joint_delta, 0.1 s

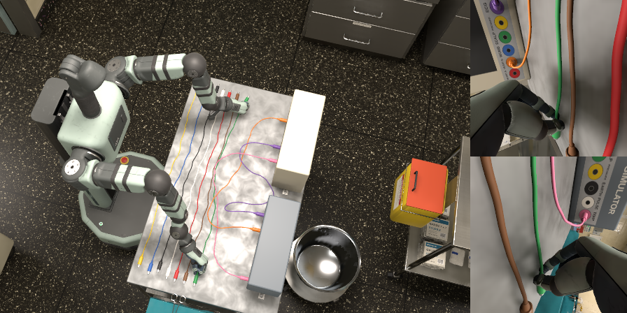R joints 109 -4 -8 99 32 29 -5, 539 -391 11, 1 -70 -72, 100 0 1, 0, tips 13 32 105, 14 48 105, 6 37 59, -8 34 53. L joints 112 12 5 105 34 43 -28, 531 377 11, 13 70 -71, -98 18 1, 0, tips 12 -30 105, 14 -45 106, 6 -37 59, -8 -34 53. Torso joints 750. Base. Camera 720 -692 2026, -7 37 -92, 97 25 2

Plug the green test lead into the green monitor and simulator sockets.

R534496487532464519460501t501504499i500497499m500500500r500500501 L537497478529456503456500t501492498i501506498m500500500r500500500 B500500500
